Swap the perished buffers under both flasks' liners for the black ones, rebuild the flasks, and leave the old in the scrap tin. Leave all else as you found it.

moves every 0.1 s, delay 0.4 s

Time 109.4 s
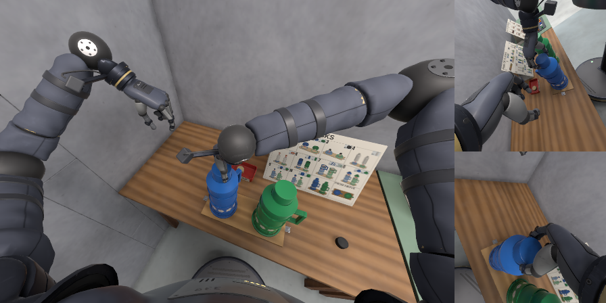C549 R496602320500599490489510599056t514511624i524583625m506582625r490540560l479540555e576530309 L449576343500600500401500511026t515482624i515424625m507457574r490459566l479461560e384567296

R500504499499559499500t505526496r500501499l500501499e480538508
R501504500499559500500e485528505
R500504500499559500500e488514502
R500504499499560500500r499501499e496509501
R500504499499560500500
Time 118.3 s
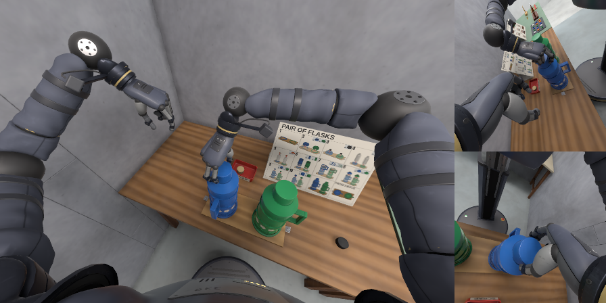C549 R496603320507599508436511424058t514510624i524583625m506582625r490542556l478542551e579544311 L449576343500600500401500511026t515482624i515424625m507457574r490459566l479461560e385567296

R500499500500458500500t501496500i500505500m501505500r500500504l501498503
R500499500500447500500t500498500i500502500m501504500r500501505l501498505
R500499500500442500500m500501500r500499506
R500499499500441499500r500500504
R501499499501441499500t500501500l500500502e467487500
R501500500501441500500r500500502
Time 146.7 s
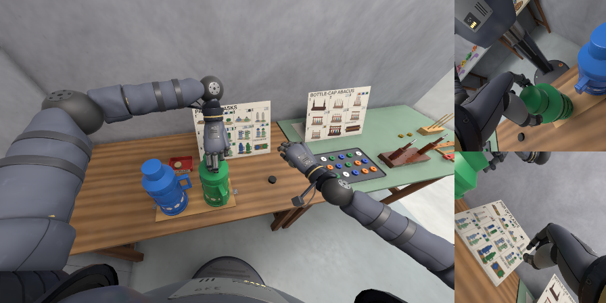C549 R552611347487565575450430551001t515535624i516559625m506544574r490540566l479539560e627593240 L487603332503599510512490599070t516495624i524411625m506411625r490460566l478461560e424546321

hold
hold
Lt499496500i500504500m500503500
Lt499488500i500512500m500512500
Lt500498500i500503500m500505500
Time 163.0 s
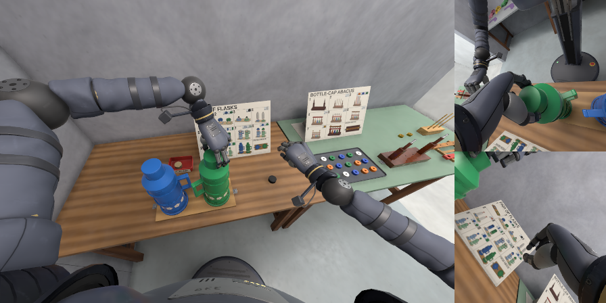C549 R553611347487565575450430551001t515535624i516559625m506544574r490540566l479539560e627593241 L488602333490599506418489556056t514488624i524418625m506418625r490460559l479461554e403538311

L500504501500462500500e506465490
L500503500500465500500r500498499l500499499e510470493
L500504500500467500500e506487498
L499504500500465500500e501504503
L499504501500460500500e506507508
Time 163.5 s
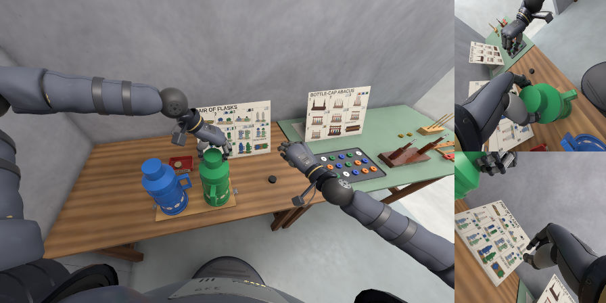C549 R553611347487565575450430551001t515535624i516559625m506544574r490540566l479539560e627593241 L488601333490599497404490473055t514488624i524418625m506418625r490459557l478459552e399522304

L499504501500457501500
L500503500500452501500t506464492m500517497
L500503501500447501500e536491515
L500502501500444501500
L499502500500442501500e546493515
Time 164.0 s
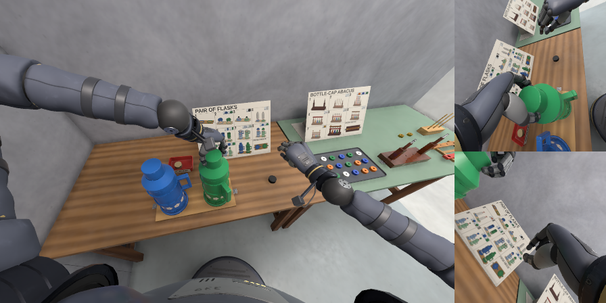C549 R553611347487565575450430551001t515535624i516559625m506544574r490540566l479539560e627593241 L488602333495599491443490419055t514488624i524418625m506418625r490457556l478458551e403520305

L500501500500448501500
L500500500500458501500
L500500500500468501500
L499499499500476501500
L499498499500481500500e512498502
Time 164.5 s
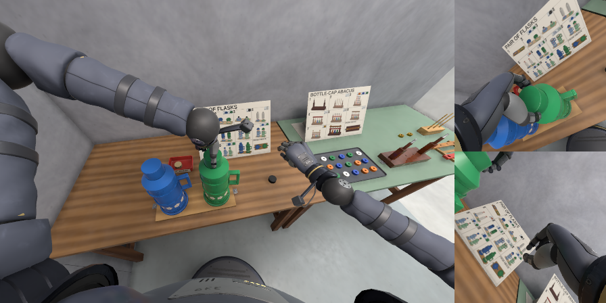C549 R553611347487565575450430551001t515535624i516559625m506544574r490540566l479539560e627593241 L487601333504599490528489405056t515488624i524418625m506418625r490457556l478458551e419516311

L500498500500483500500
L500497500500484500500
L500497499500484500500
L500496499500485500500
L500496499500486500500t502464491
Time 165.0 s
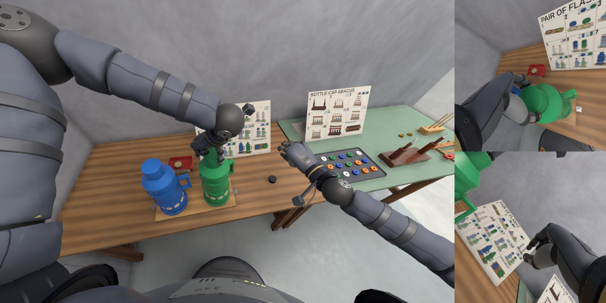C549 R553611347487565575450430551001t515535624i516559625m506544574r490540566l479539560e627593241 L487601333508599493576489436056t516488624i524418625m506418625r490457556l478458551e430516314

L500489500500491500500
L500481500500496500500
L500482500
L499491499
Lt501464491
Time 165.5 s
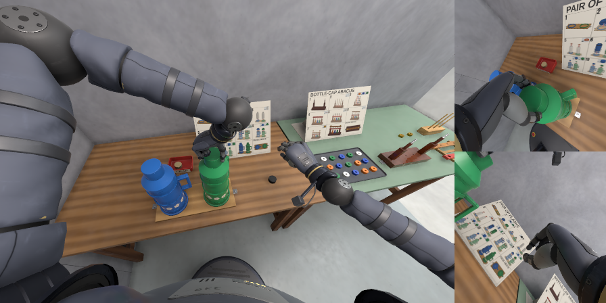C549 R553611347487565575450430551001t515535624i516559625m506544574r490540566l479539560e627593240 L487600333510599496591489460056t517488624i524418625m506418625r490457556l478458551e434517315

hold
hold
hold
hold
hold
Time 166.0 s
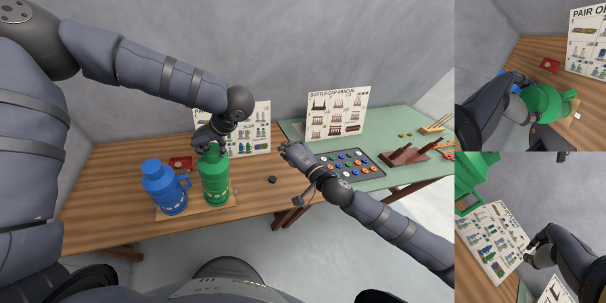C549 R553611347487565575450430551001t515535624i516559625m506544574r490540566l479539560e627593241 L487594333510599496593489464056t516488624i524418625m506418625r490457556l478458551e433515314

hold
hold
L500493500500503500500
L500487500500506500500
L500480499501510500500
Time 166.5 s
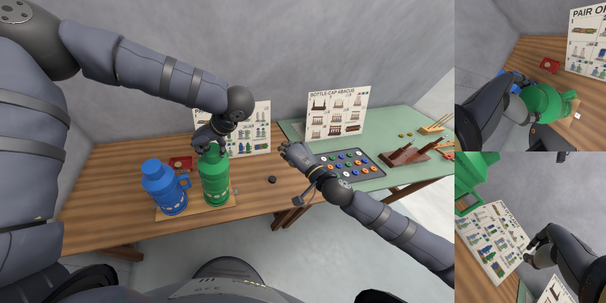C549 R553611347487565575450430551001t515535624i516559625m506544574r490540566l479539560e627593241 L487594333510599496593489464056t515488624i524418625m506418625r490457556l478458551e433515314

L500475499501513500500e491485490
L499468500501516500500e488483487
L500462500501519500500e484483486
L500455500500523499500e479484484
L500450499500526499500e476485482
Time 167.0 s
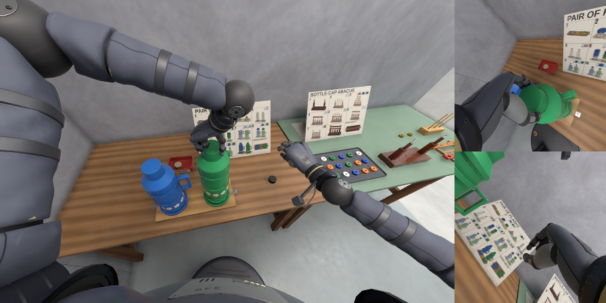C549 R553611347487565575450430551001t515535624i516559625m506544574r490540566l479539560e627593240 L487588333509599495588489453056t515488624i524418625m506418625r490457556l478458551e431510311

L499449499501527499500e476488481
L500448500501527500500t501464491e478490483
L500448501501525500500e481492485
L499448501500522499500e483493486
L497448502500519499500e487494487
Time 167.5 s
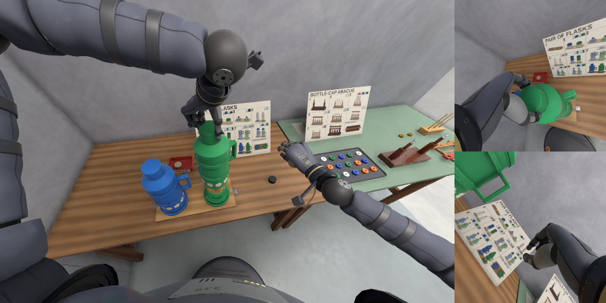C549 R552611347487565575450430551001t515535624i516559625m506544574r490540566l479539560e627593240 L487568333508599493565489425056t515488624i524418625m506418625r490457556l478458551e422504304

L494448503500516499500e490494488
L490451505500512500500
L485455507500509500500
L480462511500506499500
L475470514501504499500t504465491m501518495
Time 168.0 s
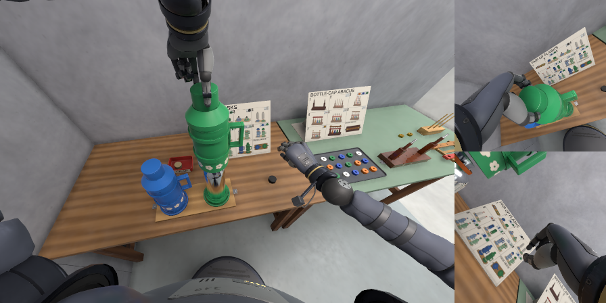C549 R552611347487565575450430551001t515535624i516559625m506544574r490540566l479539560e627593240 L487541333505599491527490404055t513488624i524418625m506417626r490457556l478458551e412499296

L469481517501502500500
L466490519500502500500e484507495
L463502521500502500500e480512496
L461511522e477517497
L460521522500501500500e475522497
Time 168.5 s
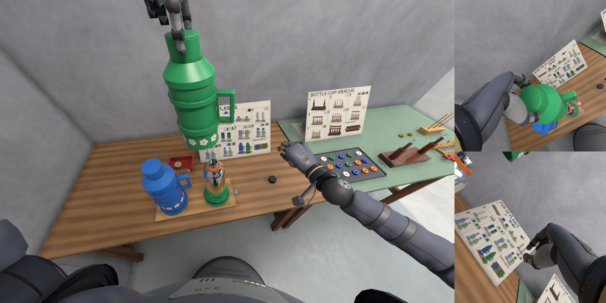C549 R552611347487565575450430551001t515535624i516559625m506544574r490540566l479539560e627593241 L476517339505599490510490401055t514488624i524418625m506417625r490457556l478458551e406499292

L461527521500502500500e474524497
L463532520500502500500t504464492e475525496
L465534519501502500500e477525495
L467536518e479526495
L468538518500501500500e481525495
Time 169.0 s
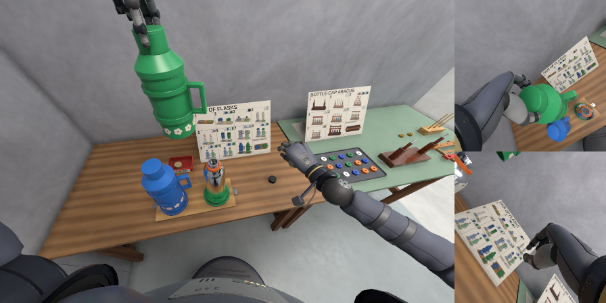C549 R553611347487565575450430551001t515535624i516559625m506544574r490540566l479539560e627593241 L455523351504599490507489401056t514488624i524418625m506418625r490457556l478458551e393509290

L469539518500502500500e483524494
L469540517500502500500e484523493
L470541516500502500500e486522493
L471542515e488521494
L472543515501501500500e489520493
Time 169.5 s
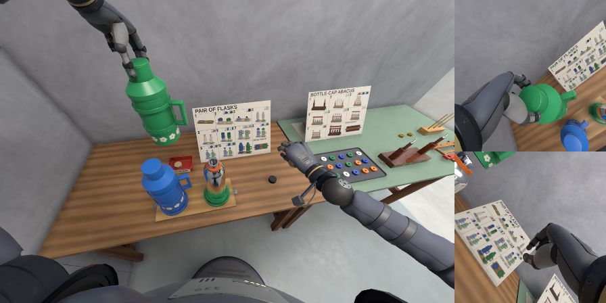C549 R553611347487565575450430551001t515535624i516559625m506544574r490540566l479539560e627593240 L436544362504599490504490401056t514488624i524418625m506418625r490457556l478458551e382523287

L473542515501502500500t505464491m500517496
L474543515
L474544515500501500500
L474545514500502500500
L475544513501502500500
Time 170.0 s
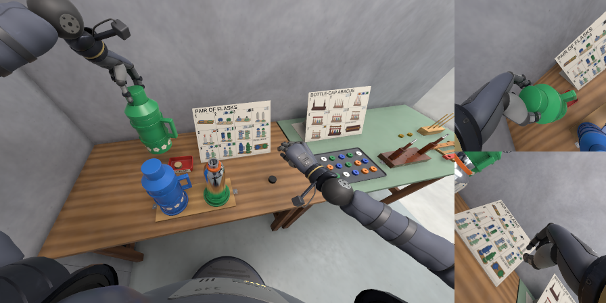C549 R553611347487565575450430551001t515535624i516559625m506544574r490540566l479539560e627593240 L422565370504599490501490401056t514488624i524418625m506418625r490457556l478458551e377532285

L478541512e500511503
L481538511501501500500
L484534509
L487530507500501499500t502464491
L490524505
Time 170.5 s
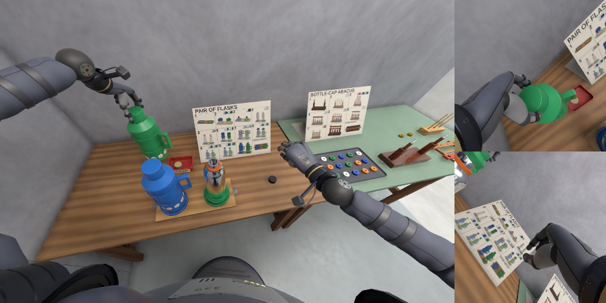C549 R553611347487565575450430551001t515535624i516559625m506544574r490540566l479539560e627593240 L406593379503599489497490401056t516488624i524418625m506418625r490457556l478458551e375543285

L493519503501501500500
L497513502
L499507501
L500503500
L501504499
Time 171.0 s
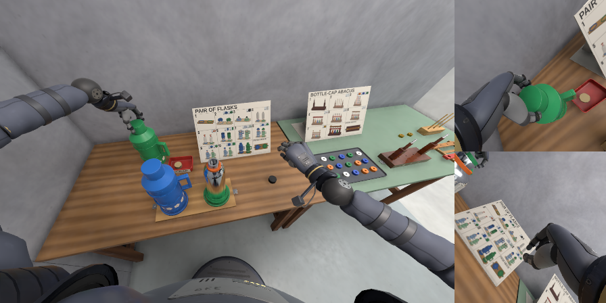C549 R553611347487565575450430551001t515535624i516559625m506544574r490540566l479539560e627593240 L399609383504599489496489401056t516488624i524418625m506418625r490457556l478458551e376548287

hold
L500504499
L500504499499500500500
hold
L500505499t502473495i498514498m501513497
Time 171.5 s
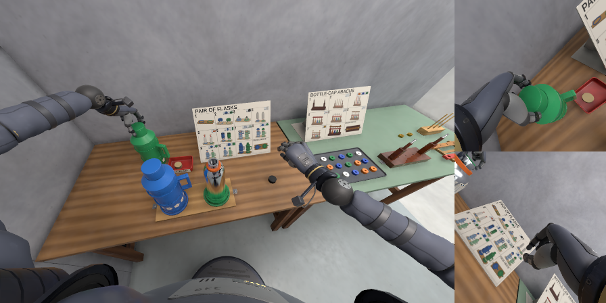C549 R552611347487565575450430551001t515535624i516559625m506544574r490540566l479539560e627593241 L397613384503600491495491401055t515488624i524418625m506418625r490457556l478458551e376549288

Lt500491500i499505500m500505500
L500504499t500501500i500499500m500499500
L500503499t500502500i500498500m500498500
L500502498t500502500i500497500m500497500
L500500498t501503500i500496500m500496500
L500497499t500507500i500493500m500492500r500502503l500502504
L500492500t500505500i500495500m500494500r500502506l500501503
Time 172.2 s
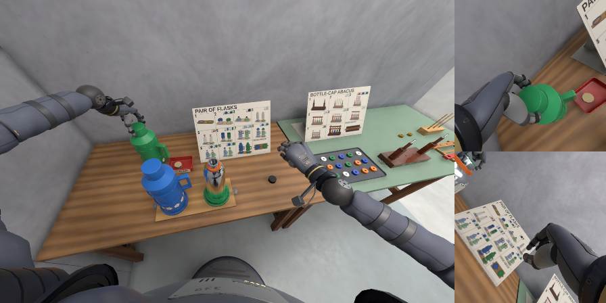C549 R552611347487565575450430551001t515535624i516559625m506544574r490540566l479539560e627593241 L398613384503599490495490401059t515490624i524417625m506416625r490457556l478458551e376549288

L501484500t500502500i499500500m500499500r500502506l501502505
L503472499500498500500t500499500i500502500m500503500r500500502l501500503e499487497
L508462497501496500500r500500502l500500503
L518457492501494501500r500500502l500500502
L528459487501492501500
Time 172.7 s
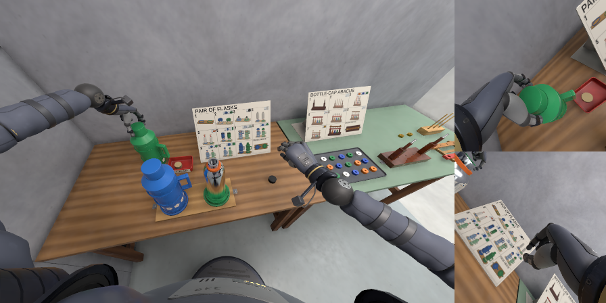C549 R553611347487565575450430551001t515535624i516559625m506544574r490540566l479539560e627593241 L398611384503599490495490401073t515497624i524409625m506408625r490459560l478459554e376549288

L538468481501491501500r500500502l500500501
L545478476501491500500r500500502l500500501
L549487473501491500500e503488501
L551493471501491501500
L552499470501491501500l501501501
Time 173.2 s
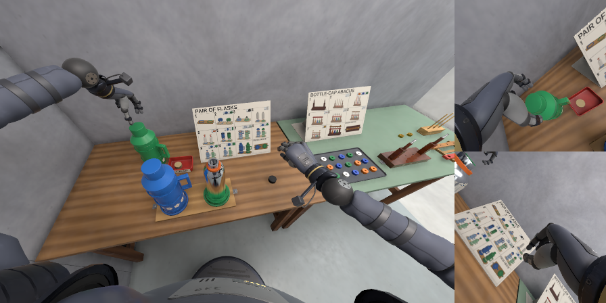C549 R553611347487565575450430551001t515535624i516559625m506544574r490540566l479539560e627593241 L407591380503600492506492400070t515496624i524411625m506411625r490459564l478460558e375542285

L552502470501491501500
L552505470500491500500e518490521
L551507470500490500500e525488526
L551509470500490501500e529488529
L551511469501491501500e537490532
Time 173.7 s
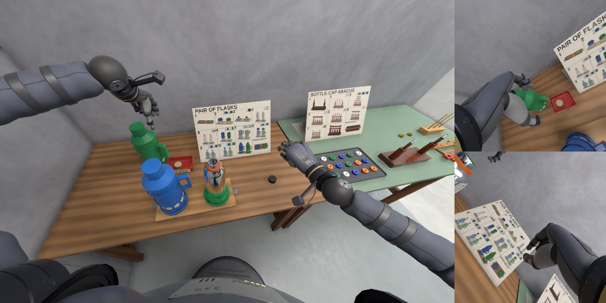C549 R553611347487565575450430551001t515535624i516559625m506544574r490540566l479539560e627593241 L437586363502600496525496403070t515496624i524411625m506411625r490459566l479461560e379536289

L551512470501491501500e542492533
L550512470500491501500e549494533
L549513471500491501500e554498532
L547514472501491501500e556501528
L538513478501493500500e548502520
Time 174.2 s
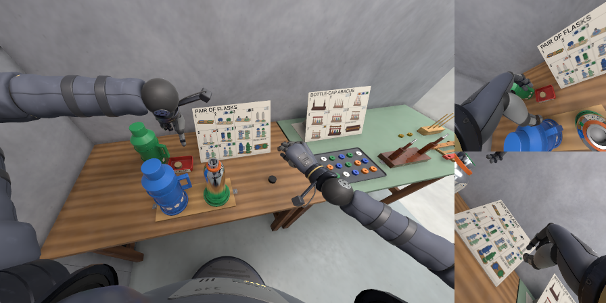C549 R553611347487565575450430551001t515535624i516559625m506544574r490540566l479539560e627593241 L462591348502600499540498408070t515496624i524411625m506411625r490459566l479461560e392531301

L526510484500495500500e535498511
L512505492e519496504
hold
hold
hold
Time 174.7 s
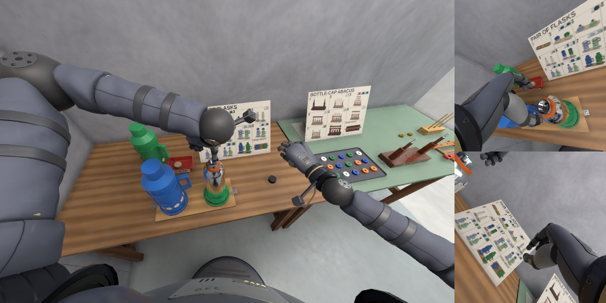C549 R552611347487565575450430551001t515535624i516559625m506544574r490540566l479539560e627593241 L485598334500600500553500415070t515496624i524411625m506411625r490459566l479461560e419530316

L500505500t500496500i500504500m501504500
L500510500t500495500i500505500m501505500
L500514500t500495500i500505500m500505500
L499516500t500496500i500505500m500505500
L499515500t500496500
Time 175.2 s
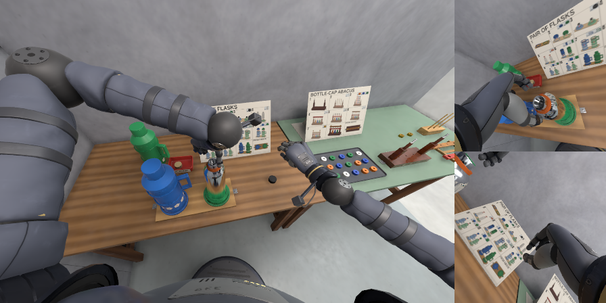C549 R553611347487565575450430551001t515535624i516559625m506544574r490540566l479539560e627593241 L487599333500600500554500416068t515495624i524412625m506412625r490459566l479461560e424529318

L500511500t500492500i499504500m500504500l500500499
L500507500t500498500i500501500m500501500l500499500
L500504500t500493499i500504499m500504499r500500499l500500499
Lt500502500i500499500m500499500r500500501l500500501
Lr500500501
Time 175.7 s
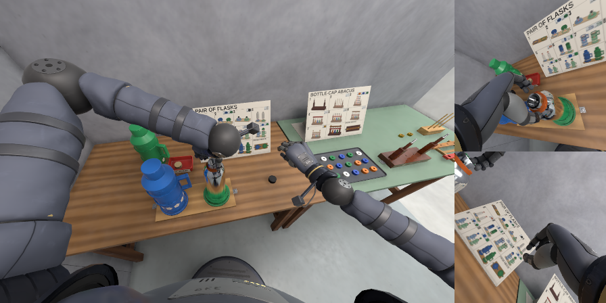C549 R553611347487565575450430551001t515535624i516559625m506544574r490540566l479539560e627593241 L487606333500600500554500416054t515488624i524419625m506419625r490459566l479461560e425533319

hold
hold
Rt500495500i500505500 Lt500495500i500504500m500504500
Rt500487500i499513500 L500500500500499500500t500488500i500512500m500512500
Rt500483500i499517500 Lt500488500i500512500m500512500
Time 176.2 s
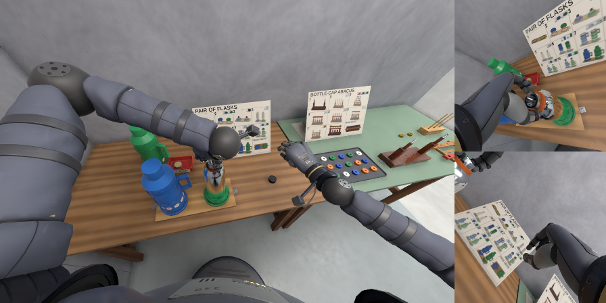C549 R553611347487565575450430551001t515535624i516559625m506544574r490540566l479539560e627593241 L487608333500600500554500416052t515486624i524420625m506420625r490459566l478461560e425535319

Lt500489500i500512500m500512500
Rt500494500 Lt500494498i500501499m500503498r500500499l500500499
Ri500501500 Lt502480495i499505498m499508496r500500497l501500497
Lt503468489i498511496m499514493
L500499500t503467489i498515496m499517494r500500497l501500497
L500497500t503467488i498518495m499520493r500500497
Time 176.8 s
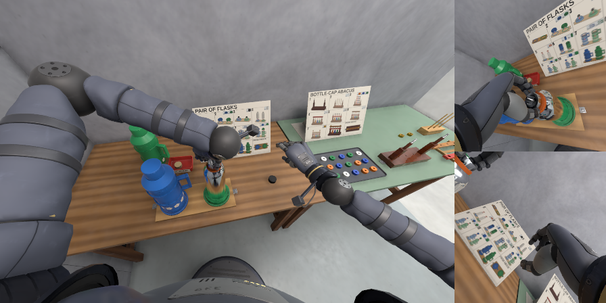C549 R553611347487565575450430551026t515518624i515576625m506544574r490540566l479539560e627593241 L487608333500600500555500417035t515480625i524431626m507429627r490459566l478461560e425535319

L500495499r500500497l501500498
L500491499r500500497l500500498
L500488500r500500497l500500498
L500486505
L500486510500499500500r500499497l500499498e499490497
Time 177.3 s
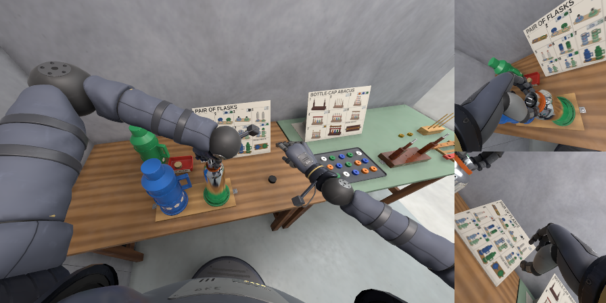C549 R553611347487565575450430551027t515517624i515576625m506544574r490540566l479539560e627593241 L487607333500600500555500417033t515476624i524430625m505427626r490460562l479461556e425534319

L500486515500498500500
R498501499499500500500 L500486521500497500500
R489506498496497499500 L497488526500496500500m501521492r499499499l500499499
R478512496492493497500 L494491530500495500500
R464521494488489495500 L488494534500494500500
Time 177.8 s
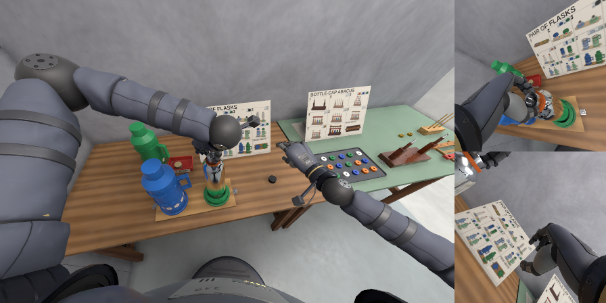C549 R553611347487565575450430551027t515517624i515576625m506544574r490540566l479539560e627593241 L487601336500600500556500417033t515476624i524430625m505427626r490459558l479460553e425531318

R454527492484485493500 L483496535500494500500r500498499l500499499e493499498
R449529491482484492500 L477497530501494500500e490500497
R449529491482485491500 L471496524501493500500e484500495
R448530490482485491500 L465497517501493500500e480500493
R448529490482486491500 L460496510501493500500e474500490
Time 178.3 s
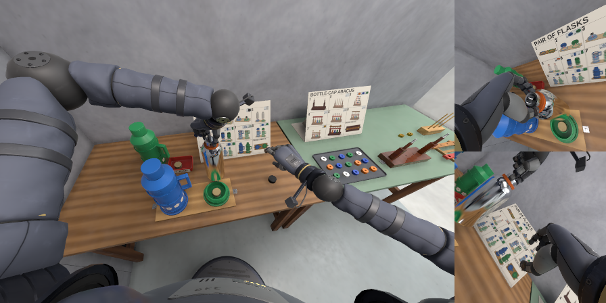C549 R537620344481578560437444553027t515517624i515576625m506544574r490540566l479539560e626588255 L483597353500600499564499423033t515477624i524431625m507426627r490458556l478459551e422530317

R447529490482487490500 L457497503500493500500e469501487
R447530491483488489500 L455497497500493500500e467500484
R449531491484489489500 L454498491500493500500e466500481
R453531491485490490500 L454499487500493500500e466502479
R463526493488492492500 L455499484500493500500e467503477
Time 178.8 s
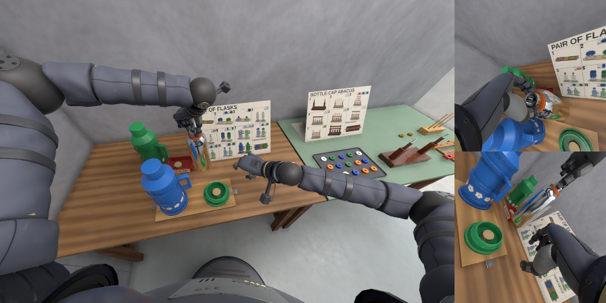C549 R512636338484594530418471549027t515517624i515576625m506544574r490540566l479539560e616584279 L466595362500600500573500431033t515477624i524431625m507426627r490457556l478458551e413530314

R475518495492495495500 L456500483500493500500e468503475
R488509497 L458500482500493501500
R497502499 L459499481500494501500
R501500499500500500500 L463500482500494500500
L467500484500494500500
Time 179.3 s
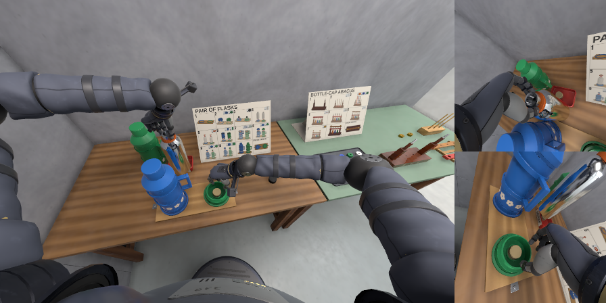C549 R489652333499600502407498537027t515517624i515576625m506544574r490540566l479539560e588580303 L441596356500600500581500441033t515477624i524431625m507426627r490457556l478458551e395531303

L472500487500495500500
L477500489500497500500
L484500492499498501500
L489499494499498501500
L494499497
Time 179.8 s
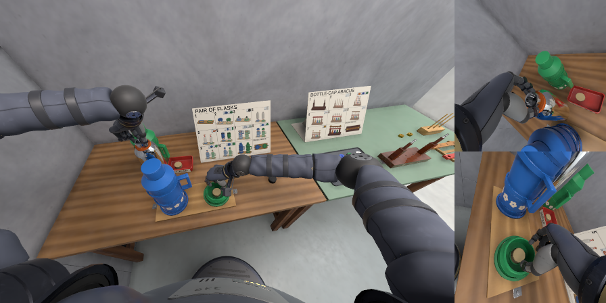C549 R487654333500600500407500536027t515517624i515576625m506544574r490540566l479539560e583581304 L420596347500600500587500451033t515477624i524431625m507426627r490457556l478458551e379535289

hold
hold
hold
hold
hold
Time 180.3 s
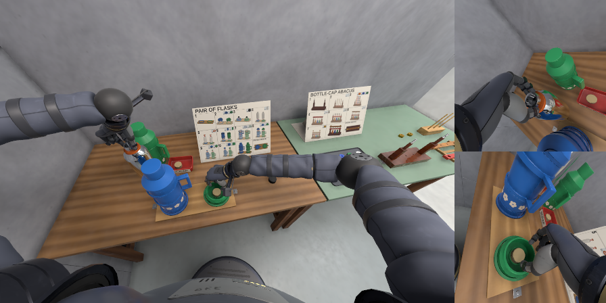C549 R487654333500600500407500536027t515517624i515576625m506544574r490540566l479539560e583581304 L413597344500600500589500454033t515477624i524431625m507426627r490457556l478458551e374538282

L501498499
R500499499
hold
Lt505468489m499522491
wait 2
R500507499
R501514499
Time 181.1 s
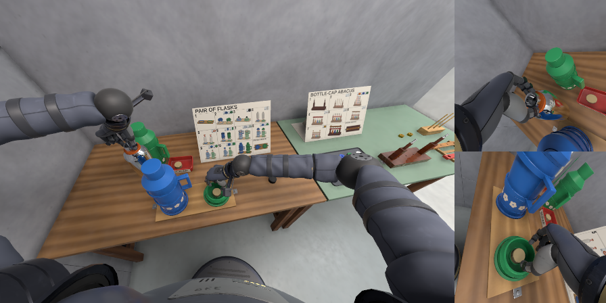C549 R487653333500600500407500536027t515517624i515576625m506544574r490540566l479539560e583581304 L413596344500600500589500454033t515477624i524431625m507426627r490457556l478458551e374538282

R501519499
R500520499
R500517499
R500512500
R500508500
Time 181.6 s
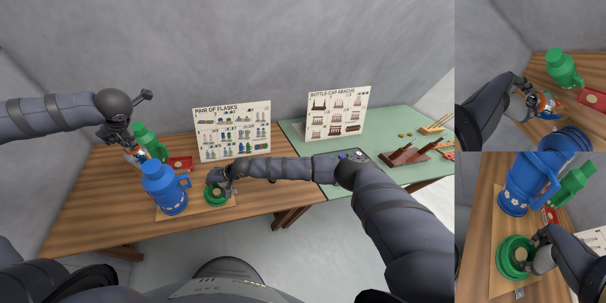C549 R487659333500600500407500536027t515517624i515576625m506544574r490540566l479539560e583584303 L413596344500600500589500454033t516477624i524431625m507427626r490457556l478458551e374538282

R500505499
hold
R501502500i500501500
Rt500499500
Ri500502500
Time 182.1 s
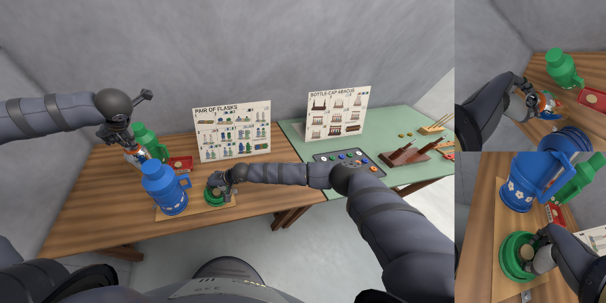C549 R487665332500600500407500536026t515518624i515575625m506544574r490540566l479539560e581587302 L413596344500600500589500454033t516477624i524431625m507427626r490457556l478458551e374538282

Rt500504500i500496500
Rt500505500i500495500
Rt500505500
R500500500t499500500i500499500
Rt500505499i500494499m500500499r500500499l500500499
Rt500511498i501489498m500500497r500500497l501500497
Rt501514497i502486497m500500497
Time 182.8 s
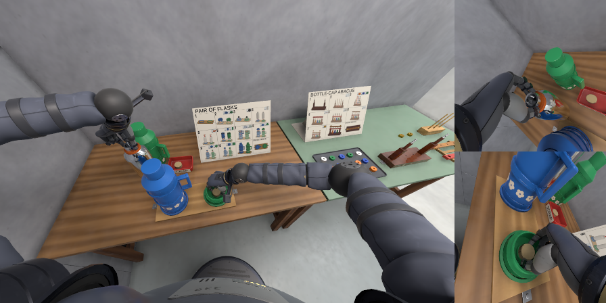C549 R487665332500600500407500536021t515522625i515572626m506544574r490540566l479539560e581587302 L413596344500600500589500454033t516477624i524431625m507427626r490457556l478458551e374538282

R501493500m500500497r500500497l501501497
R501485499t501515497i501486497m500500497r500500497 Lt502468489i498516496
R501477499m500500497r500500497l500500498
R502471498m500500497r500500497l500500498
R506463498m500500497r500500497l500500498
R510458496
R516456494m500500497r500501498l500501498
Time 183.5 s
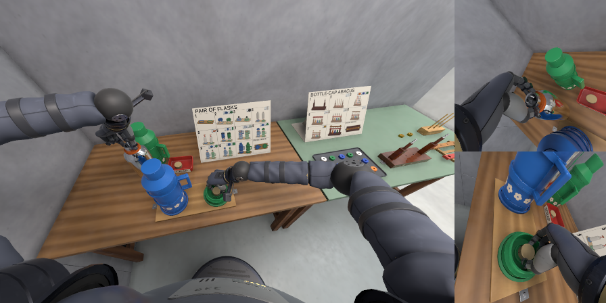C549 R488661332500600500407500536018t515524624i515570625m506544569r490540562l479540556e582586302 L413597344500600500589500454033t515477624i524431625m507427627r490457556l478458551e374538282

R521458494500501500500e525473497
R521475499
R518496506m500501499r499501499l500501499
R512516519 Lt504468489m498522490
R507527530499501500500
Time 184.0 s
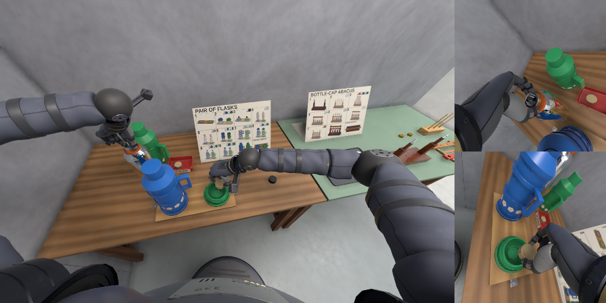C549 R494638330500600501407500536018t515524624i514571625m506544564r490541558l478541552e593573303 L413597344500600500589500454033t515477624i524431626m507427627r490457556l478458551e374538282

R502525530i503485497r500501499
R500515524
R500506513
hold
R501499500
